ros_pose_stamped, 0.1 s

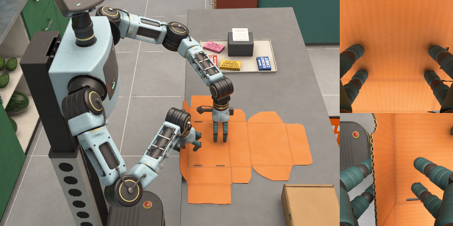R 365 -66 918, 11 34 -93, 99 -3 10, 41, tips 19 -28 131, 19 28 131, -19 28 131, -19 -28 131. L 493 47 877, 0 0 -100, 3 100 0, 76, tips 18 46 131, 19 -46 131, -19 -46 131, -19 46 131. Base. Camera 405 -1112 2070, -7 73 -68, 100 4 -5
right_pose: {position: {x: 0.3645, y: -0.0656, z: 0.9184}, orientation: {x: -0.700, y: -0.691, z: -0.161, w: 0.084}}
right_gripper: {position: 0.0406}
right_thumb: {thumb_x: 0.0185, thumb_y: -0.0284, thumb_z: 0.1310}
right_index: {index_x: 0.0186, index_y: 0.0284, index_z: 0.1312}
right_middle: {middle_x: -0.0186, middle_y: 0.0279, middle_z: 0.1313}
right_ring: {ring_x: -0.0186, ring_y: -0.0281, ring_z: 0.1308}
left_pose: {position: {x: 0.4931, y: 0.0474, z: 0.8767}, orientation: {x: 0.015, y: 1.000, z: -0.001, w: 0.001}}
left_gripper: {position: 0.0760}
left_thumb: {thumb_x: 0.0185, thumb_y: 0.0458, thumb_z: 0.1309}
left_index: {index_x: 0.0186, index_y: -0.0463, index_z: 0.1312}
left_middle: {middle_x: -0.0186, middle_y: -0.0464, middle_z: 0.1313}
left_ring: {ring_x: -0.0186, ring_y: 0.0458, ring_z: 0.1310}
base: {forward: 0.0000, left: 0.0000, turn_left: 0.000}

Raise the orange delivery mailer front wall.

right_pose: {position: {x: 0.3657, y: -0.0654, z: 0.9180}, orientation: {x: -0.700, y: -0.691, z: -0.160, w: 0.084}}
right_gripper: {position: 0.0400}
right_thumb: {thumb_x: 0.0185, thumb_y: -0.0283, thumb_z: 0.1310}
right_index: {index_x: 0.0186, index_y: 0.0283, index_z: 0.1306}
right_middle: {middle_x: -0.0186, middle_y: 0.0279, middle_z: 0.1306}
right_ring: {ring_x: -0.0186, ring_y: -0.0277, ring_z: 0.1308}
left_pose: {position: {x: 0.4931, y: 0.0481, z: 0.8681}, orientation: {x: 0.014, y: 1.000, z: 0.000, w: -0.001}}
left_gripper: {position: 0.0756}
left_thumb: {thumb_x: 0.0185, thumb_y: 0.0443, thumb_z: 0.1310}
left_index: {index_x: 0.0186, index_y: -0.0474, index_z: 0.1316}
left_middle: {middle_x: -0.0186, middle_y: -0.0459, middle_z: 0.1311}
left_ring: {ring_x: -0.0186, ring_y: 0.0468, ring_z: 0.1321}
